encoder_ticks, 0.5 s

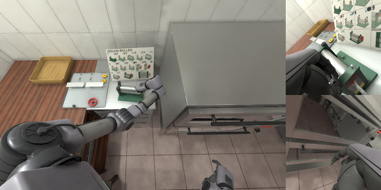R joints -15 6 125 4 -74 4, 390 -290 218, 0 0 -100, 100 0 0, 62, tips 15 -6 124, 25 99 125, 5 44 74, -11 40 66, -27 37 59. L joints 31 -2 49 -36 -96 114, 526 357 149, 0 0 -100, 37 -93 0, 18, tips 15 -30 124, 22 -62 125, 5 -62 125, -12 -43 55, -28 -40 50. Torso joints 746. Base. Head 43 63. Camera 206 43 939, 33 31 -89, 68 -73 0
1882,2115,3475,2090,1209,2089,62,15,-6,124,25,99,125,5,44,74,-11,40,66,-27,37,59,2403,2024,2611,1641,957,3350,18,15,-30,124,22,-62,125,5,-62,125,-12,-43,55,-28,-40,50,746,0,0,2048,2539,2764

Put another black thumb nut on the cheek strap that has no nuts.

1883,2116,3475,2091,1209,2090,63,15,-6,124,25,98,125,5,44,74,-11,40,66,-27,38,59,2403,2024,2607,1642,961,3352,21,14,-27,124,22,-64,125,5,-64,125,-12,-42,56,-27,-40,51,746,0,0,2048,2539,2764
